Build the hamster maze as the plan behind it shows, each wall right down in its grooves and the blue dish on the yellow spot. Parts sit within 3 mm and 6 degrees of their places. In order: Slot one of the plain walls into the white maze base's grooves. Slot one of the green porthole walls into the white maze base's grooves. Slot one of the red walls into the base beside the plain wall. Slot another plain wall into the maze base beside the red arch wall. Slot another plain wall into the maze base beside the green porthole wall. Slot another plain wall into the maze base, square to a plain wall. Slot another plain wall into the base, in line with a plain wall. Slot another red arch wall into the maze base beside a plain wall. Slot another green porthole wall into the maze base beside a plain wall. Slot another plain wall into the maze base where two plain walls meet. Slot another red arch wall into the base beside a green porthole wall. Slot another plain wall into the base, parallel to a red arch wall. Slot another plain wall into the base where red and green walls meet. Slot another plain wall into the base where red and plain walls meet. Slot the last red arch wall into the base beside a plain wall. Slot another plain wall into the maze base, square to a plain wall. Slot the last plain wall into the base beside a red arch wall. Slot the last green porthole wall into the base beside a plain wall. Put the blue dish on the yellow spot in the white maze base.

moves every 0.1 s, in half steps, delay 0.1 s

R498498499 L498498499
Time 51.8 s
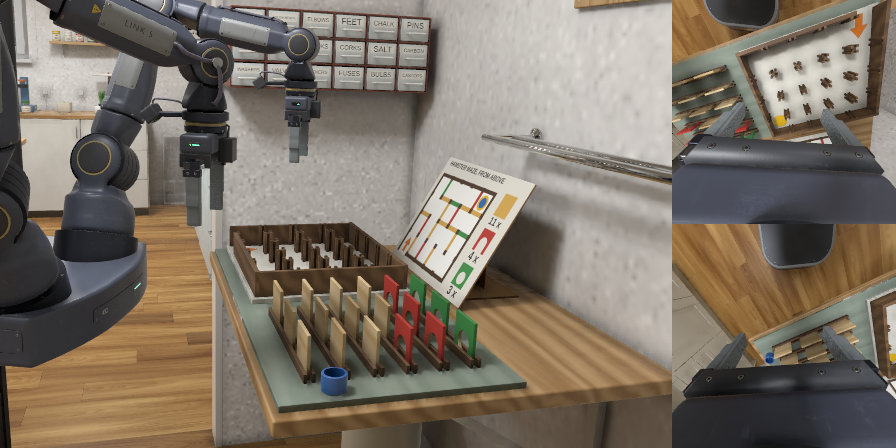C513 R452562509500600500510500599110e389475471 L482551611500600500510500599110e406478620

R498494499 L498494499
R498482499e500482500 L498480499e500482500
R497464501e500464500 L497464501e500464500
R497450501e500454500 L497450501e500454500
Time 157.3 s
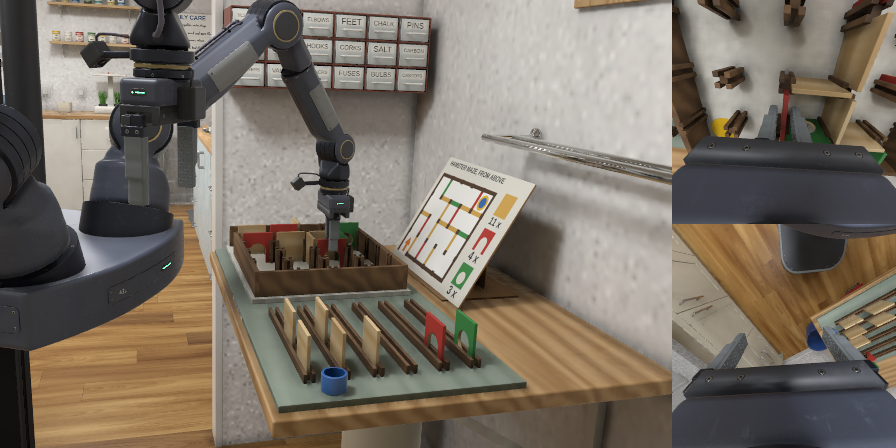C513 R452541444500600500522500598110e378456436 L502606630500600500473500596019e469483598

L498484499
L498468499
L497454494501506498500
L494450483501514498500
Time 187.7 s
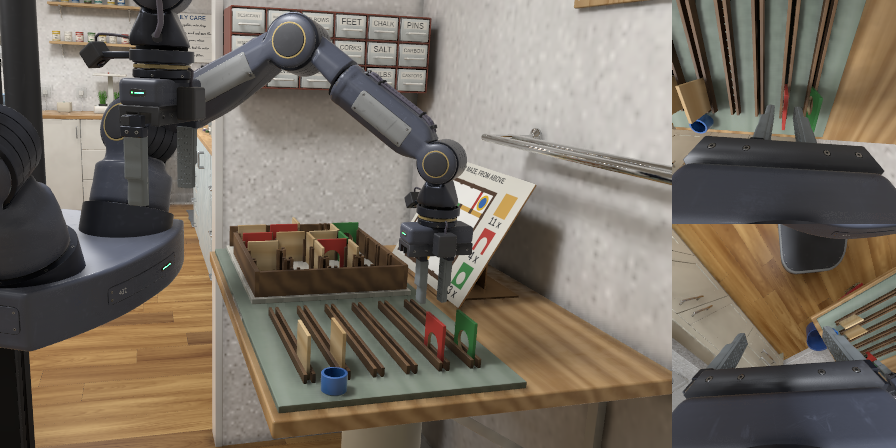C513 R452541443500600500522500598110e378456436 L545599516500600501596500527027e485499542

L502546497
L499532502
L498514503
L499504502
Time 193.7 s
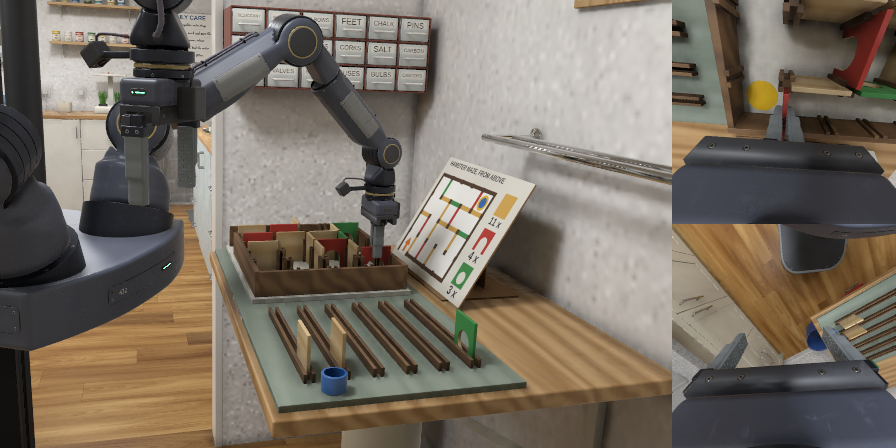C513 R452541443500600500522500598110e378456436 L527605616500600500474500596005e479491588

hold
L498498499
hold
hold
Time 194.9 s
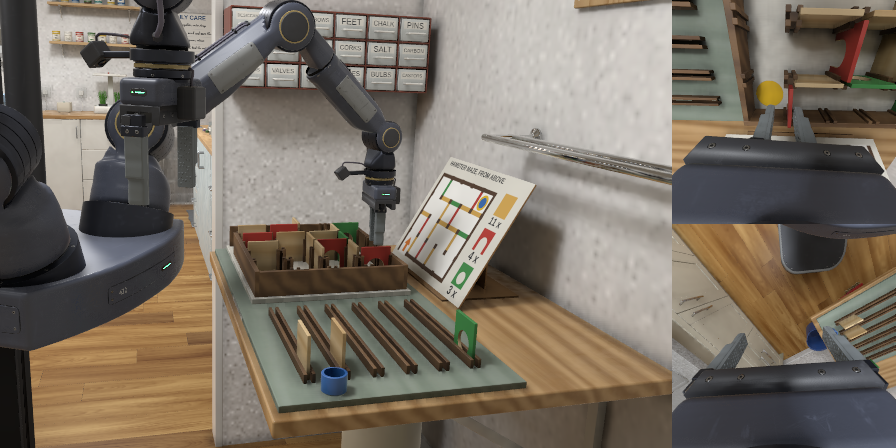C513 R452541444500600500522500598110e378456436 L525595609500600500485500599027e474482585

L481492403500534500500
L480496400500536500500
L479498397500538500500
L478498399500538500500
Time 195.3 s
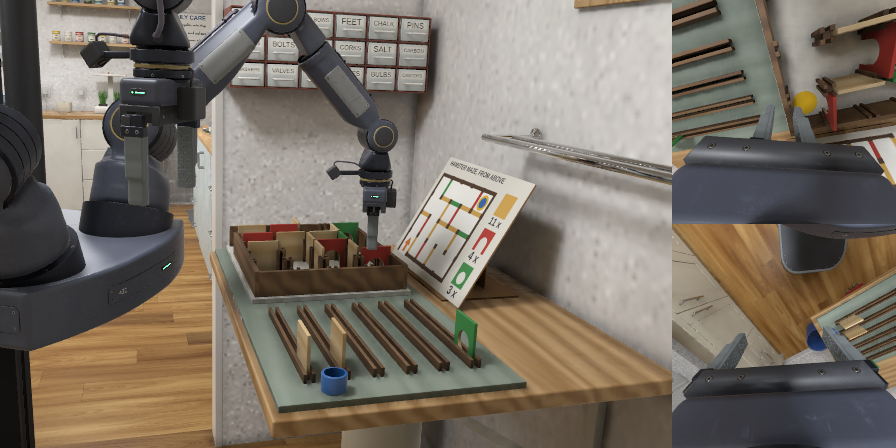C513 R452541443500600500522500598110e378456436 L522594589500600500512500599027e471476577

L479498397500538500500
L480498400500538500500
L478500399500540500500
L479500402500540500500
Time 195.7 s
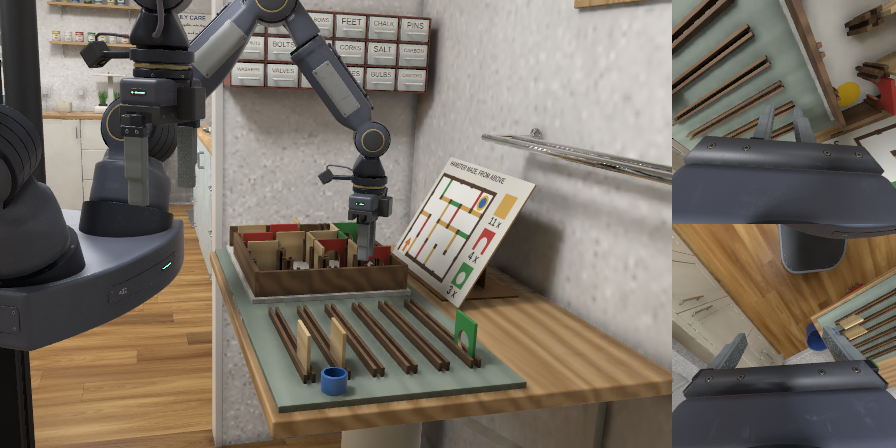C513 R452541443500600500522500598110e378456436 L517594565500600500543500590027e469473569

L480498400499538502500
L481498398499540502500
L479498397500540500500
L479498402498538499500
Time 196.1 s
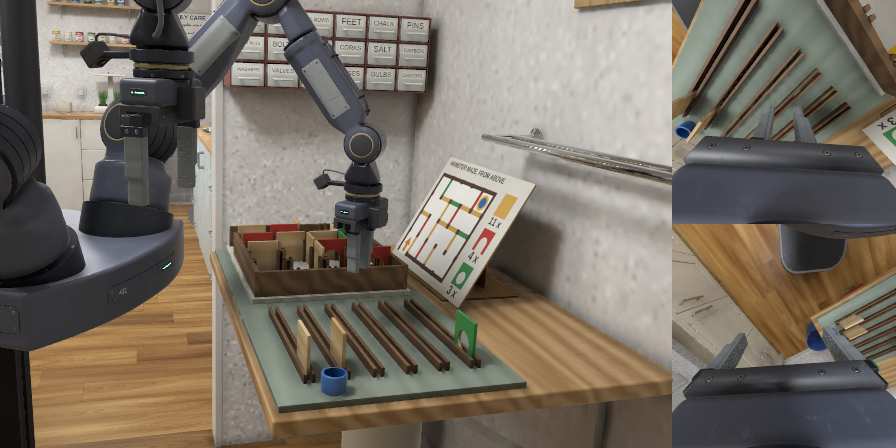C513 R452541443500600500522500598110e378456436 L513594546500600500564500577027e468472560

L479498397498540499500
L480498400500538500500
L479500397500538500500
L480502400500536500500
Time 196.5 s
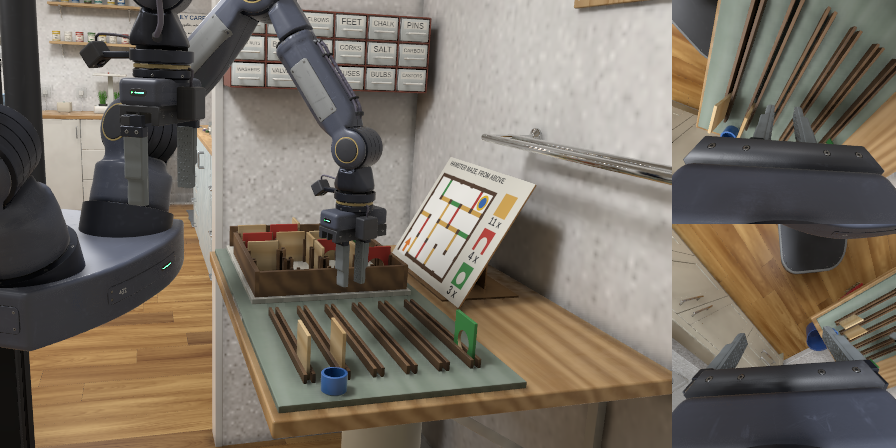C513 R452541443500600500522500598110e378456436 L509594524500600500583500556027e468473550

L481506403498536499500
L482518413498534499500
L485534431500534500500
L490546457500526500500
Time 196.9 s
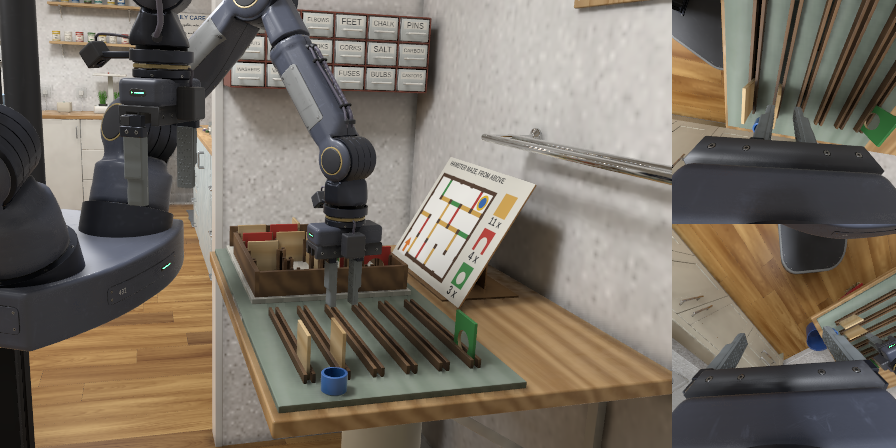C513 R452541443500600500522500598110e378456436 L505598506500600501594500533027e470478540

L495554481
L498546499498504499500
L498532503
L499514502
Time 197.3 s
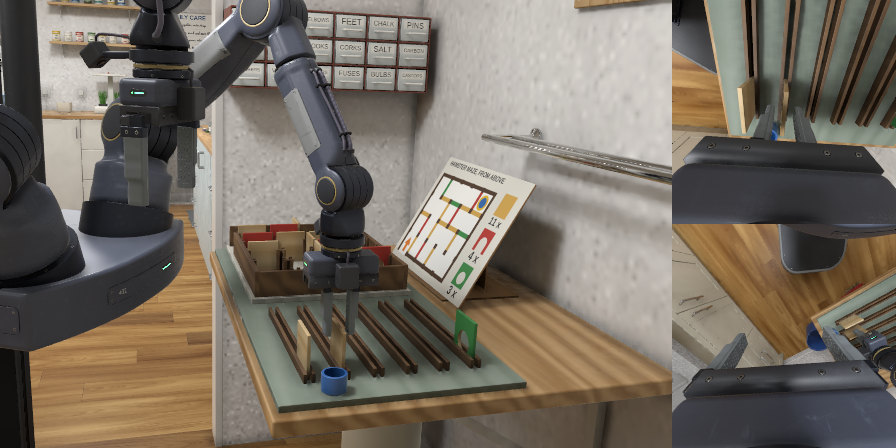C513 R452541443500600500522500598110e378456436 L505608503500600500596500526027e473484535

L499504502
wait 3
L499498502500500500473
hold
hold
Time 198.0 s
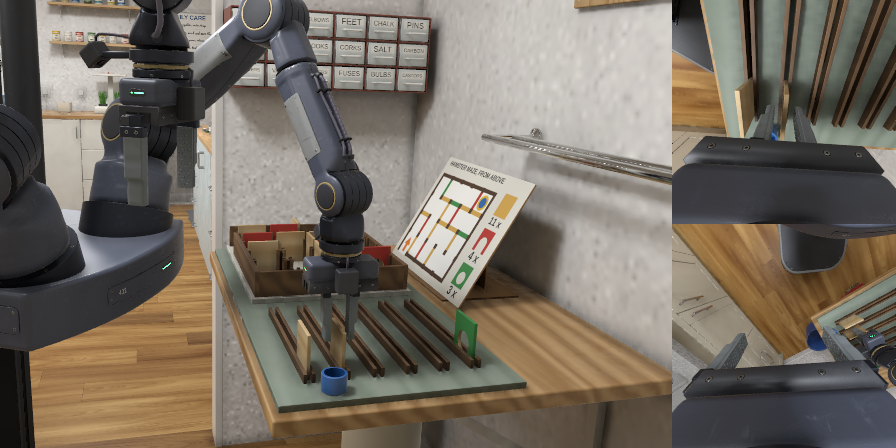C513 R452541443500600500522500598110e378456436 L505608503500600500596500527027e474485535

hold
hold
hold
L499492502
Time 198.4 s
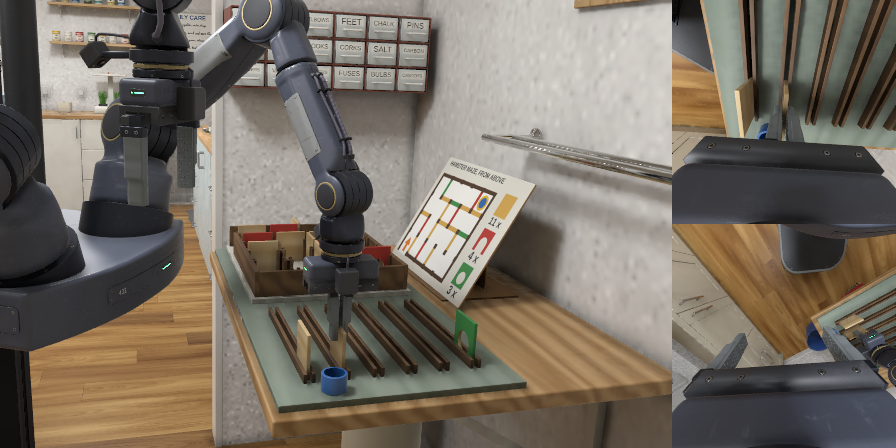C513 R452541443500600500522500598110e378456436 L505608503500600500596500527005e474485535

L499478502
L498454503500494500500
L496428507500482500500
L495410520500472500500
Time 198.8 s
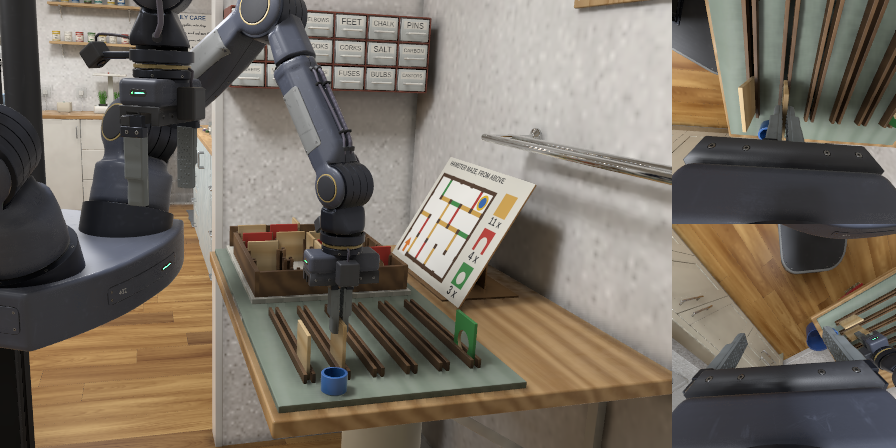C513 R452541443500600500522500598110e378456436 L505602504500600500596500530005e470479538

L492406542500464500500
L487422565499462502500
L484446586500460500500
L481468600500460500500
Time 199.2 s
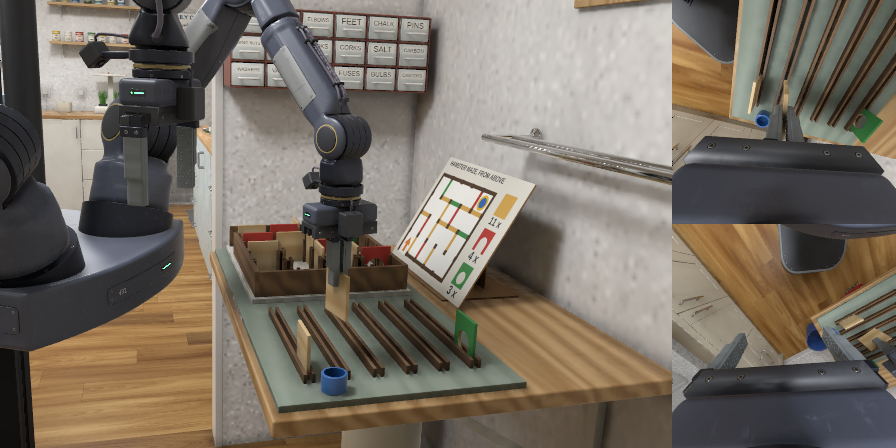C513 R451541443500600500522500598110e378456436 L503584514500600499585500553005e460467549

L480486604502460501500
L481496607502460501500
L481500607500460500500
L479500606500460500500
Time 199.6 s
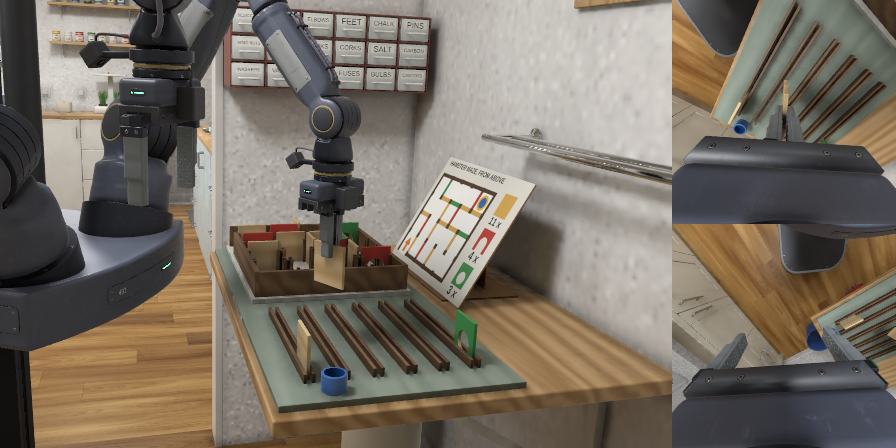C513 R452541443500600500522500598110e378456436 L500582536500600500566500575005e455462561

L480500604500460500500
L480500604502460501500
L479498606500460500500
L479498606500460500500
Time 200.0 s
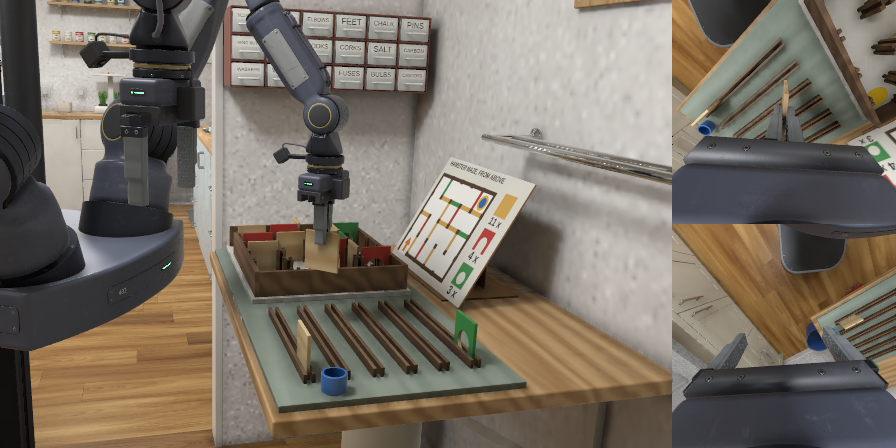C513 R452541443500600500522500598110e378456436 L496582558500600500541500591005e450460571

L479498606500460500500
L481500607502460501500
L481500607502460501500
L480500604500462500500
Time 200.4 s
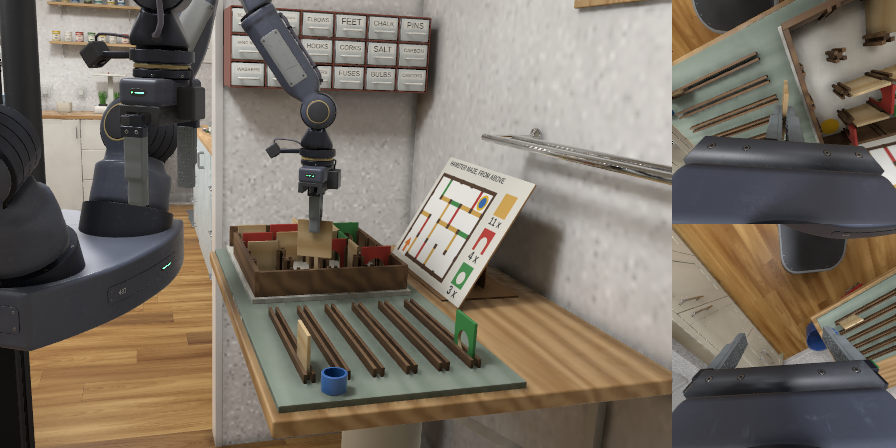C513 R452541443500600500522500598110e378456436 L492582580500600499513501599005e447460579

L479500606501462498500
L480502593502462501500
L484506574502460501500
L490510548500466500500
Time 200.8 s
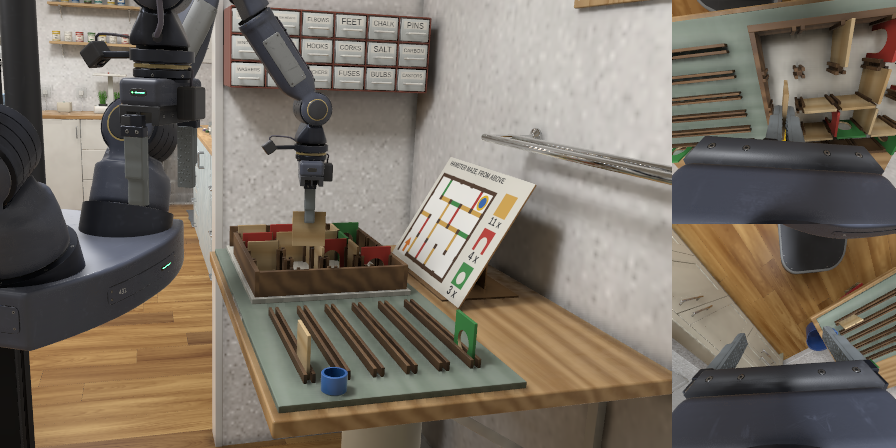C513 R452541443500600500522500598110e378456436 L489583601500600500484500599005e446461585

L494514522
L497512505
L498508499
L498504499
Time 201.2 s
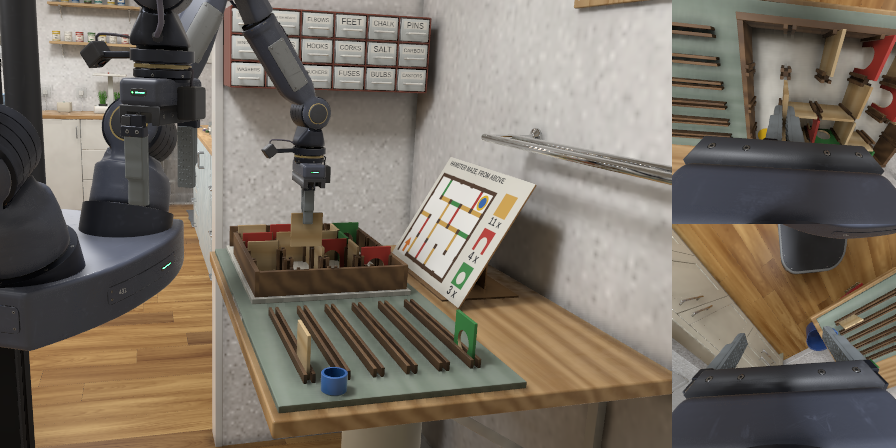C513 R452541443500600500522500598110e378456436 L488586605500600499473501596005e448462586

hold
hold
hold
L498504499
L498510499
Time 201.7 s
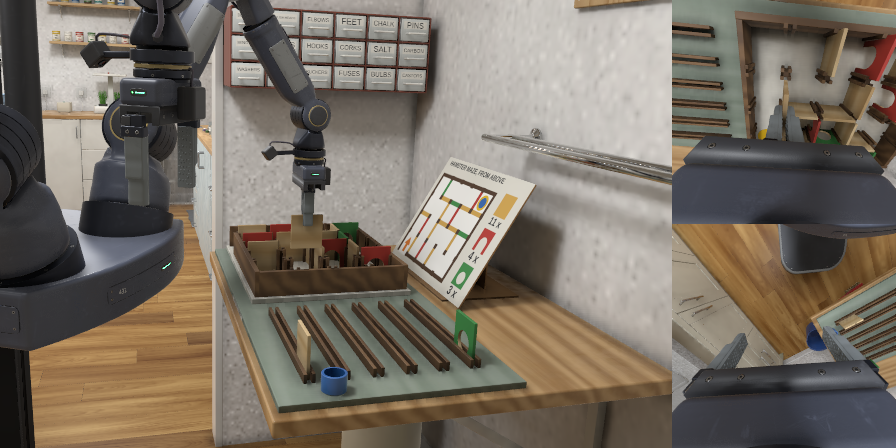C513 R452541443500600500522500598110e378456436 L488586605500600499474500596005e449463586

L497520501
L499526502
L498532499
L498536499
